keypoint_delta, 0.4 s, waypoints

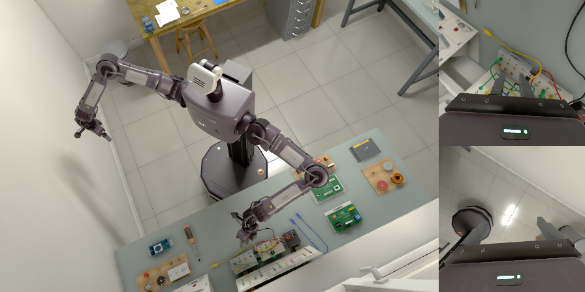R -805 1517 733, 0 100 0, -84 0 54, 110. L -18 1601 142, -18 83 -53, 65 51 57, 30. Base. Camera 1729, -8 92 39, 100 9 0

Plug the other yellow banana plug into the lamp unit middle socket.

R500500500 L483500462482497498454512553 B500500500
